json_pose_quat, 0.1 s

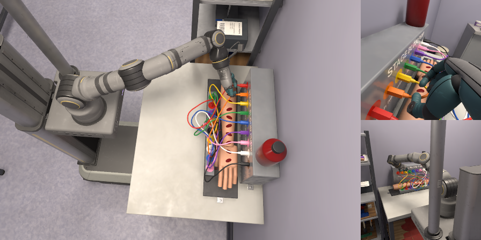R 655 85 1005, 55 -8 -83, -9 -100 4, 7, tips 15 26 90, 15 53 91, 5 36 62. Base. Camera 482 -388 1901, -3 35 -94, 100 8 -1
{"arm": {"position": [0.655, 0.085, 1.005], "rotation": [0.031, 0.957, -0.037, 0.287], "gripper": 0.007, "thumb": [0.015, 0.026, 0.090], "index": [0.015, 0.053, 0.091], "middle": [0.005, 0.036, 0.062]}, "base": [0.000, 0.000, 0.000]}

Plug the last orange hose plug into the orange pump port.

{"arm": {"position": [0.654, 0.085, 1.007], "rotation": [0.031, 0.957, -0.038, 0.286], "gripper": 0.006, "middle": [0.005, 0.037, 0.062]}}
